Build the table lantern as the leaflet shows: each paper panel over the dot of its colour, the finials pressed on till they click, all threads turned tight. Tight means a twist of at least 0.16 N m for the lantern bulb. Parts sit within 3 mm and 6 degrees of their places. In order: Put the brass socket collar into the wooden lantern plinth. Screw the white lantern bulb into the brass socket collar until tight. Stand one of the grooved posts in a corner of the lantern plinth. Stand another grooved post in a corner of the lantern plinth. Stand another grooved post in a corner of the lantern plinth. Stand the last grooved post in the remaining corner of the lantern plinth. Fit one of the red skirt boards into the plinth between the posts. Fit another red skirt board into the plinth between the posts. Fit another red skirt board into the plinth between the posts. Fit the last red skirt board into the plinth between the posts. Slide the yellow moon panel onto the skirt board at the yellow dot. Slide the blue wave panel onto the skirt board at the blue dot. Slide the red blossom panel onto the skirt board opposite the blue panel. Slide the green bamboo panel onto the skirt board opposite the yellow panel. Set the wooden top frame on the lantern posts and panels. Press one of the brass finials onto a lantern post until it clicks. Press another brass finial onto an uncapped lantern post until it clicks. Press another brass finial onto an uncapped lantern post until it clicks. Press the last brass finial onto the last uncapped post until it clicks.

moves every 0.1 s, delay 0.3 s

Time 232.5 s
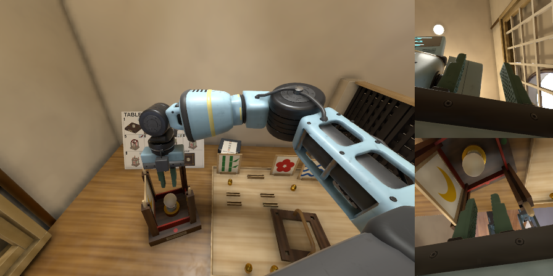C535 R471598325500599485600501507022e546534321 L428597228481412544404507474051e460604143

R550504518500517499500
R549504518500516500500e545501493
R549504518500516500500e543500490
R549505518500517499503e541502488
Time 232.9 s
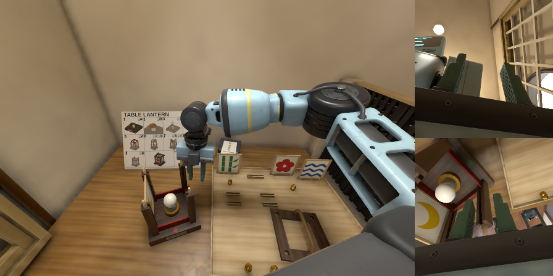C535 R492600333496599485598501482028e567534322 L428597228481412544404507474051e460604143

R549504518500517499500e539504487
R549505518500517500500e537505486
R550504518500516500500e535505484
R550503518500516499500e532505483
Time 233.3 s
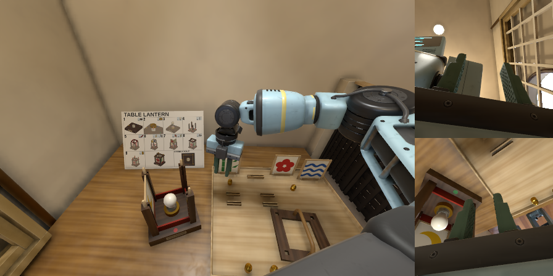C535 R513602341493599487591501458031e586535318 L428597228481412544404507474051e460604143

R549504518500517499500e529505483
R549505518500517500500e526506484
R549504518500517500500e523504484
R550504518500517499500
